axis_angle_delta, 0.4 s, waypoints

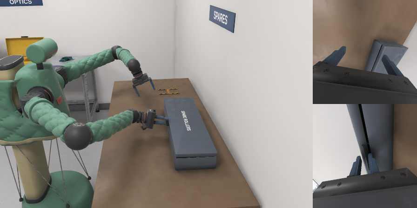R 829 -235 900, 98 0 -22, -22 0 -98, 21. L 720 106 962, 38 0 -93, 93 0 38, 108. Base. Camera 702 -1689 1686, 4 91 -42, 100 -6 -2

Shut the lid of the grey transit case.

right position: -0.2 0.0 -1.1; rotation: 0.00 -1.00 0.02 1.1; gripper: 2.1
left position: 0.0 0.0 0.0; rotation: -0.99 -0.16 -0.03 0.1
